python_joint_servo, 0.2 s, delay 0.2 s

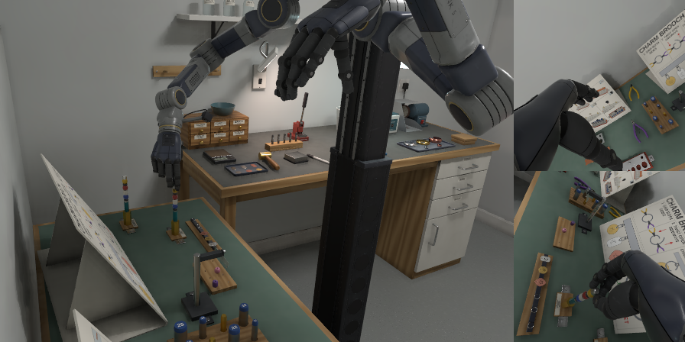R joints 54 57 -111 86 79 -37 -36, 441 -105 161, 0 0 -100, 40 92 0, 0, tips 10 40 123, 24 59 126, 6 49 122, -9 41 57, -22 41 52. L joints 87 68 -44 110 74 -103 6, 383 420 514, 0 0 -100, -100 0 0, 96, tips 15 12 123, 21 -106 124, 4 -106 125, -13 -107 122, -28 -104 102. Torso joints 818. Base. Camera 753 922 617, -45 -82 -36, -88 47 5
right.servo_j([0.938, 0.999, -1.946, 1.497, 1.377, -0.643, -0.631])
right.gripper.move(0.000)
right.move_thumb(0.010, 0.040, 0.123)
right.move_index(0.024, 0.059, 0.126)
right.move_middle(0.006, 0.049, 0.122)
right.move_ring(-0.009, 0.041, 0.057)
right.move_little(-0.022, 0.041, 0.052)
left.servo_j([1.522, 1.187, -0.762, 1.922, 1.294, -1.791, 0.100])
left.gripper.move(0.096)
left.move_thumb(0.015, 0.012, 0.123)
left.move_index(0.021, -0.106, 0.124)
left.move_middle(0.004, -0.106, 0.125)
left.move_ring(-0.013, -0.107, 0.122)
left.move_little(-0.028, -0.104, 0.102)
torso.move(0.818)
base.move(0.000, 0.000, 0.000)

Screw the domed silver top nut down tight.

right.servo_j([0.712, 1.018, -1.766, 1.204, 1.780, -1.060, -1.479])
right.gripper.move(0.015)
right.move_thumb(0.013, 0.033, 0.124)
right.move_index(0.024, 0.064, 0.126)
right.move_middle(0.006, 0.064, 0.124)
right.move_ring(-0.009, 0.041, 0.062)
right.move_little(-0.022, 0.041, 0.055)
left.servo_j([1.523, 1.186, -0.763, 1.922, 1.294, -1.791, 0.099])
